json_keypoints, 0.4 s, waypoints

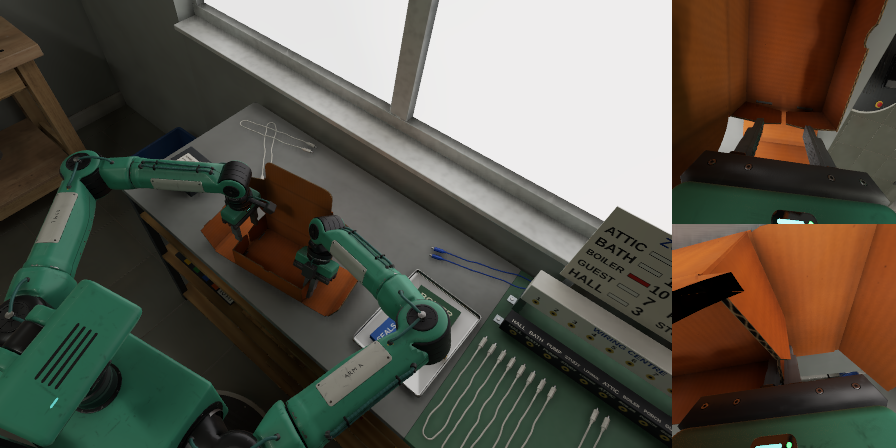R 515 -116 818, -44 3 -90, -8 -100 1, 3. L 576 120 880, 0 0 -100, -100 8 0, 58. Base. Camera 46 -413 1888, 54 26 -80, 47 -88 4
{"right": {"points": [567.7, -119.9, 926.2, 515.9, -105.2, 818.4, 514.1, -127.7, 818.5]}, "left": {"points": [575.4, 120.2, 1000.3, 537.1, 123.5, 880.1, 614.8, 116.9, 880.5]}, "base": [0.0, 0.0, 0.000]}

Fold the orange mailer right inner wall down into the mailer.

{"right": {"points": [567.3, -119.6, 921.7, 515.7, -99.9, 813.9, 513.2, -132.4, 814.1]}, "left": {"points": [574.9, 120.3, 988.4, 537.5, 124.3, 867.9, 615.4, 117.6, 868.9]}, "base": [-0.3, 0.0, 0.000]}
